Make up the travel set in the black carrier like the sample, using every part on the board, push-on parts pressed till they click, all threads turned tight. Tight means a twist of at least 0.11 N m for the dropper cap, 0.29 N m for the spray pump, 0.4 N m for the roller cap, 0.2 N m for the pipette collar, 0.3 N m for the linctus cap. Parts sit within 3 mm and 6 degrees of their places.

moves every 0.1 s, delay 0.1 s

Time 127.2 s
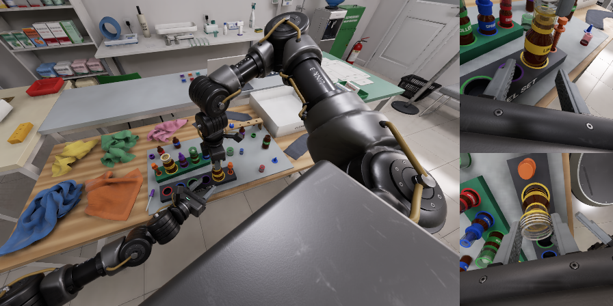C551 R486625339498600501535501406040e535531367 L478639325549531581586501448056e388614237 E464551

R501515500
R501515499
R501517499
R501518499
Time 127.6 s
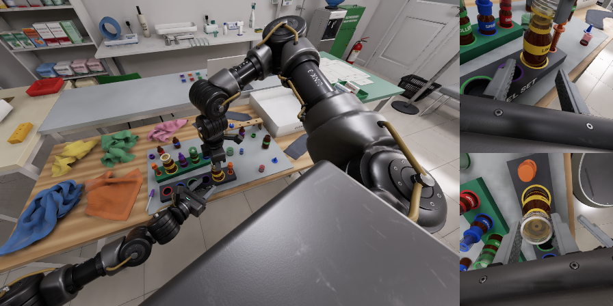C551 R487628339499600501535501406040e534534367 L478639325549531581586501448056e388614237 E464551

R499513499
R499515498
R499517498
R499500500499500500500
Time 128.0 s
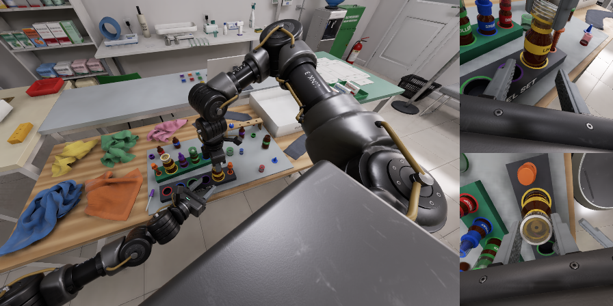C551 R487629340501600502535501406040e533534367 L478639325549531581586501448056e388614237 E464551

hold
hold
hold
hold
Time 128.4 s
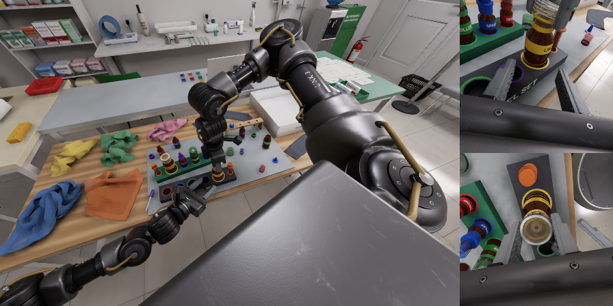C551 R487629339501600501535500406040e533534366 L479639325549531581586501448056e388614236 E464551

hold
hold
R499502498499500501500
R499505498
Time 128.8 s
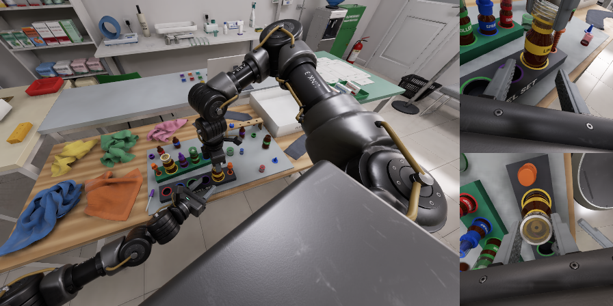C551 R487629339501600501535500406040e533534366 L479639325549531581586501448056e388614236 E464551

R499507498
R500510499
R499512499
R499514499
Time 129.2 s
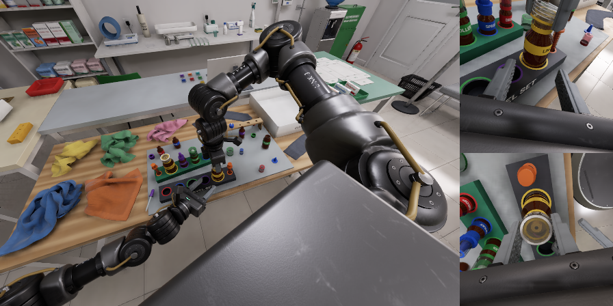C551 R487630339501600501535501406040e533535367 L478639325549531581586501448056e388614237 E464551

R499516498
R499518498
hold
R500514499
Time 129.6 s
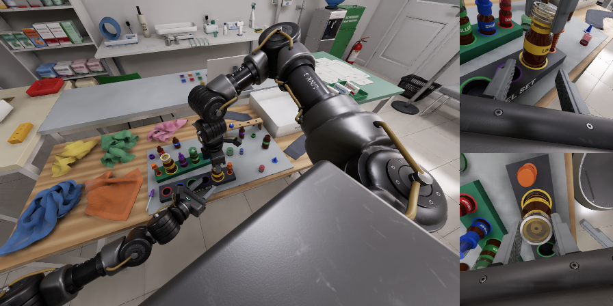C551 R487631340501600502535501406041e532536367 L478639325549531581586501448056e388614237 E464551

hold
hold
R500506498
R499501498
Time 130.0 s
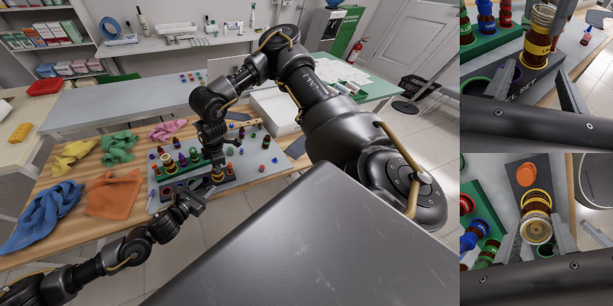C551 R487632339500600501535501406040e533536367 L478639325549531581586501448056e388614237 E464551

R499500498
R499500498499500500512
hold
R500500499
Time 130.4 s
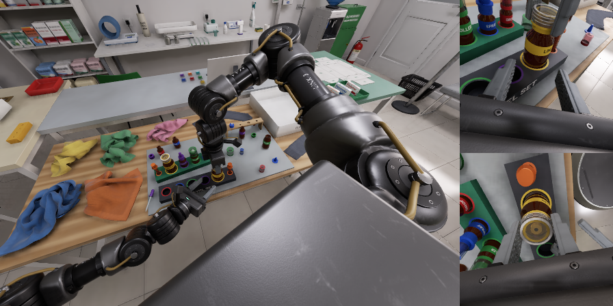C551 R487631338501600500535500406045e533536366 L479639325549531581586501448056e388614236 E464551

hold
R501499501 L499501500500500500487
R501488501 L492500497
R501478502 L484500493
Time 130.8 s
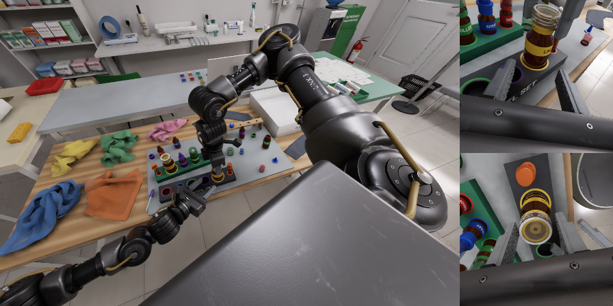C551 R487631338500600500535500406052e533536366 L478639325549531581586501448056e388614236 E464551

R503476508500505500500 L476500491
R507482516500511500500 L473500490
R513491530500520500500e527494502 L476500492
R519500542500528500500e534499503 L483500494
